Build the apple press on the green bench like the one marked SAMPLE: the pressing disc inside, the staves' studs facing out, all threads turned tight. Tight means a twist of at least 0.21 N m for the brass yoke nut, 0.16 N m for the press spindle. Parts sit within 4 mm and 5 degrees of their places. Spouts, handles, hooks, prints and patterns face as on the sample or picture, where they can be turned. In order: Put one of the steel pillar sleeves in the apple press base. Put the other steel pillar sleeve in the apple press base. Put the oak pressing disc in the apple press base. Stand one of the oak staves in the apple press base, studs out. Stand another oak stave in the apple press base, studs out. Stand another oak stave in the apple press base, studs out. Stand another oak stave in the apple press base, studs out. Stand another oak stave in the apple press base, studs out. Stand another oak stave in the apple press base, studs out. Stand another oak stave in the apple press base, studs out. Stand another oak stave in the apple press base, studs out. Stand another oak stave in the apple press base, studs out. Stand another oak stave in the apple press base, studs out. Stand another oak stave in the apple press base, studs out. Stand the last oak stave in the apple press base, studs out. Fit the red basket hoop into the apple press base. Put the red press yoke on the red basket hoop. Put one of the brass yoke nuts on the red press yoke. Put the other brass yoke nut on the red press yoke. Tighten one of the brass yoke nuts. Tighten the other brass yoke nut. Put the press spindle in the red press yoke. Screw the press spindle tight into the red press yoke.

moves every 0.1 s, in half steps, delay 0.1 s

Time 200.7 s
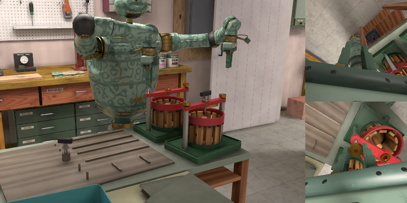C515 R496580617500600500521500598029e433515582 L600570682500600500455500411024e591540750

hold
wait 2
R499502499
R499504499
R499508499
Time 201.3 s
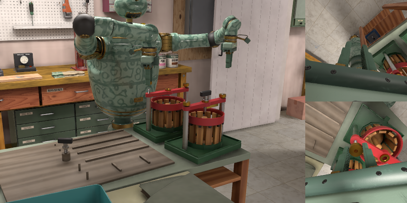C515 R495580617500600500521500598029e433515582 L600570682500600500455500411024e591540750

R497512497
R499514499
R497512500
R499514501
